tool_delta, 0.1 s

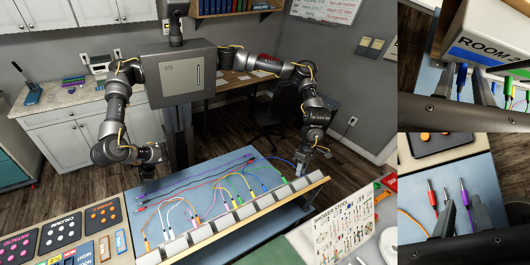R -320 857 576, -39 90 -16, -39 0 92, 27. L 486 740 573, -6 95 -31, -83 -22 -51, 27. Base. Camera 944, -1 64 77, 100 1 0

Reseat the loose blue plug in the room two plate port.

L500500500500500500473 B500500500
